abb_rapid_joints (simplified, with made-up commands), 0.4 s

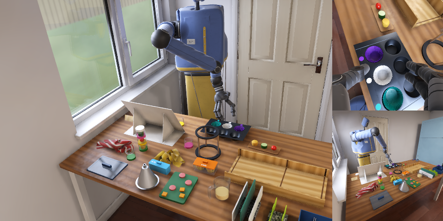R joints 100 -3 -124 117 -50 -35 -111, 593 223 124, 42 28 -86, 67 -73 8, 87, tips 0 -56 177, 15 54 178, -15 54 178. Torso joints 847. Base. Camera 2336 229 1132, -85 -21 -47, -19 98 -10
MoveAbsJ [100.4,-2.6,-123.6,117.4,-49.5,-35.5,-110.6], v10, fine, tool0;
g_MoveTo 87.2;
Set_thumb [0.0,-55.6,176.8];
Set_index [15.2,53.8,178.1];
Set_middle [-15.2,54.3,178.1];
Set_torso [847.5];
Set_base [0.0,0.0,0.0];

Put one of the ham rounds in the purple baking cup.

MoveAbsJ [101.4,-2.1,-122.9,117.7,-49.9,-34.5,-110.5], v40, fine, tool0;
g_MoveTo 88.3;
Set_thumb [0.0,-56.5,176.8];
Set_index [15.2,54.3,178.1];
Set_middle [-15.2,54.7,178.1];
Set_base [-0.2,0.1,0.0];
